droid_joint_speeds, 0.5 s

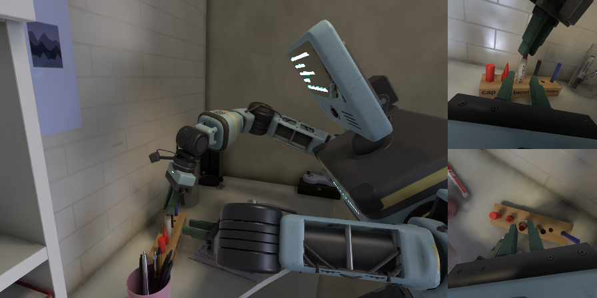R joints 147 19 -109 81 102 -64 29, 646 -55 123, 30 17 -94, 52 -85 1, 20. L joints 132 5 -127 112 -7 -93 -55, 579 -35 78, 97 -23 0, -23 -97 0, 30. Torso joints 257. Base. Camera 438 605 496, 8 -96 -27, -100 -9 3

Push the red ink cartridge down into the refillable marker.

[0.03, 0.00, 0.04, -0.03, 0.03, -0.07, -0.03, 0.82, 0.00, 0.00, 0.00, 0.00, 0.00, 0.00, 0.00, 0.73, 0.000, 0.000, 0.000, 0.000]
